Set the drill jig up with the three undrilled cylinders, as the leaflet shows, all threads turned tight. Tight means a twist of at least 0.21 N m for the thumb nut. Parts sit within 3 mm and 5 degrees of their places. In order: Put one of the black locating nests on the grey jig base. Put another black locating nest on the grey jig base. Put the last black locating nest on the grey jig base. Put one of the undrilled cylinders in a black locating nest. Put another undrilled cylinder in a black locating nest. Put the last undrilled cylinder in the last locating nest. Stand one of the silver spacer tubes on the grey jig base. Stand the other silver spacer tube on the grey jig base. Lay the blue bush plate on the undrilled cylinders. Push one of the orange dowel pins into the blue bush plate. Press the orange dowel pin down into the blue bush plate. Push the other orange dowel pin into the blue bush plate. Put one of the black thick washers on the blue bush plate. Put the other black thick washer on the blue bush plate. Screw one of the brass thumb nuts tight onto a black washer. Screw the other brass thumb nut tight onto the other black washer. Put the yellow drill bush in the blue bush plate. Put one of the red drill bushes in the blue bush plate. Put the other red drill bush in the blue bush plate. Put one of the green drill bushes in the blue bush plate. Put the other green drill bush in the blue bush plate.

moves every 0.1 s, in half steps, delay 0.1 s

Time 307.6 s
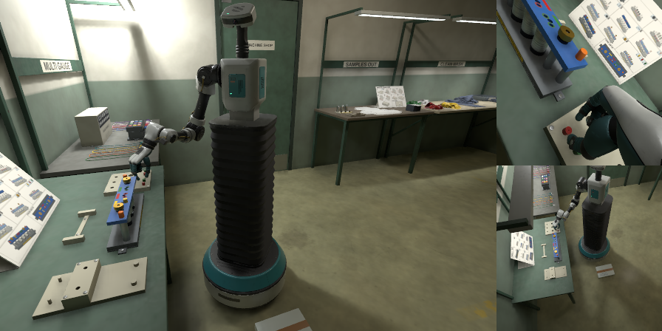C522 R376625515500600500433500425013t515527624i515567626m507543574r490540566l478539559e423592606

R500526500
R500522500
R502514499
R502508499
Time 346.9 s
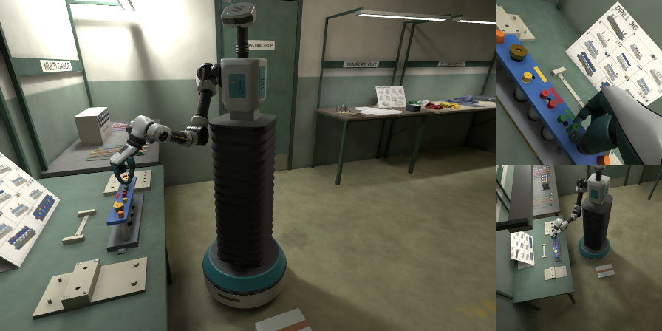C522 R382606467498600498424497435002t515535624i516559626m507545563r490543556l478542551e438583551

R503508501
R504508503
R504508503
R503506501
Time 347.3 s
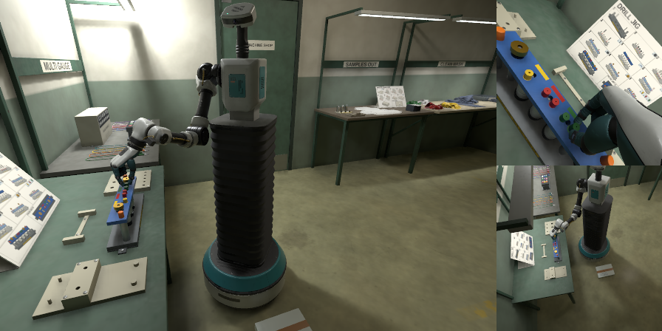C522 R382608467498600498424497435002t515535624i516559626m507545563r490543556l478542551e438584551

hold
hold
Rt501507498
Rt501503499i501496499
Rt500499500i500501500
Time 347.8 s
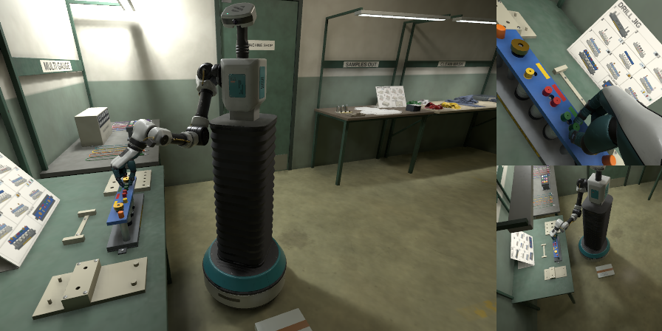C522 R382609467498600498424497435002t515534624i516559626m507545563r490543556l478542551e438584551

Rt500498500i500502500
Rt500496500i499504500
Rt500494500i499506500m500499503r500499502l500499502
Rt500496500m500499504r500499503l500499503
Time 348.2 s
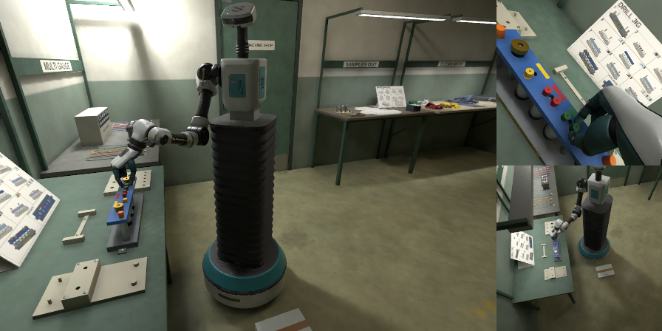C522 R382609467498600498424497435006t515532624i516561626m507545563r490543556l478542551e438584551

Ri500502500m500499508r500498507l501497504
Rm499500505l501499505
R504486503m499501504r500500503
R504470503m500500502r500500502l500500503
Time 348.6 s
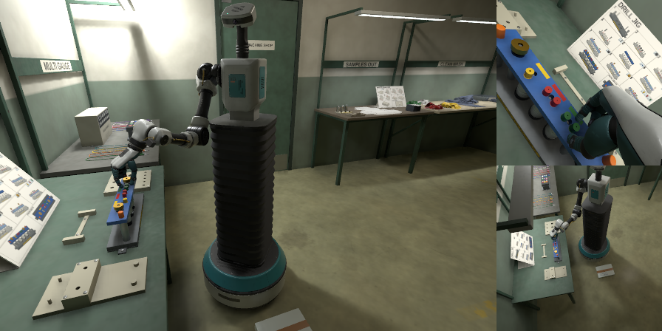C522 R382609467498600498424497435012t515528624i515566626m507544570r490540562l479539556e438584551

R503446501m500500502r500500502
R500426500m500500502r500500502l500500502
R500416500501500497500m500500502r500500502
R500414500503500496500
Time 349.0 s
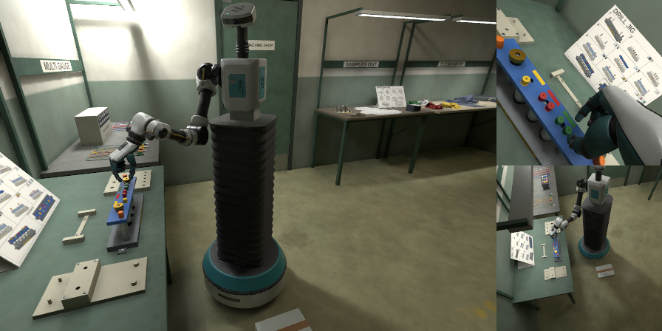C522 R382601467498600498424497435012t515528624i515566626m506544572r490540565l478539559e437582549

R500426500m500500501
R500440500502500499500m500500501
R501460502
hold
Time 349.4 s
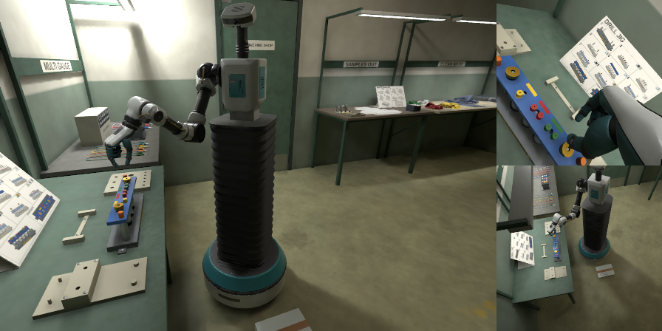C522 R381587467500600499424499435012t515528624i515565626m506544574r490540566l478539560e435577543

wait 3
R503496501
hold
R503498501
hold
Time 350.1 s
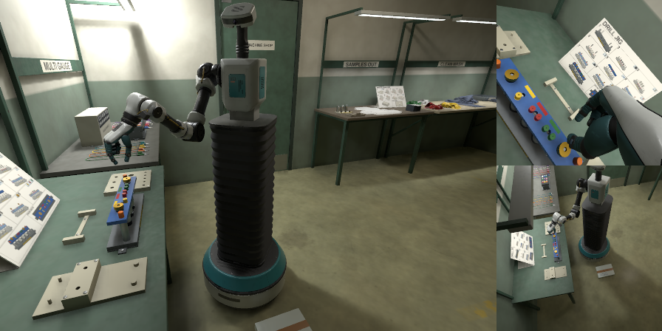C522 R381584467500600500424500435012t515528624i515565626m506544574r490540566l478539560e434577543

hold
hold
hold
hold
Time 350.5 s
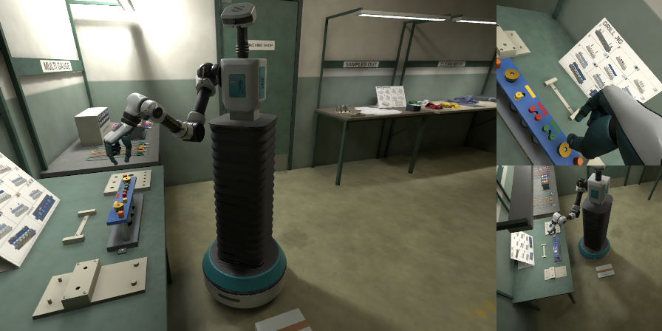C522 R381585467500600500424500435012t515528624i515565626m506544574r490540566l478539560e434577543

hold
hold
hold
hold
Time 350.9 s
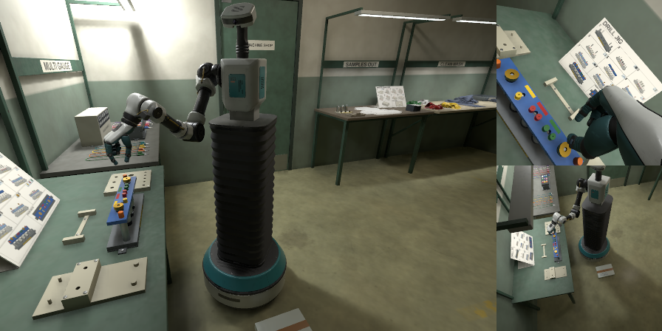C522 R381585467500600500424500435012t515528624i515565626m506544574r490540566l478539560e434577543

done
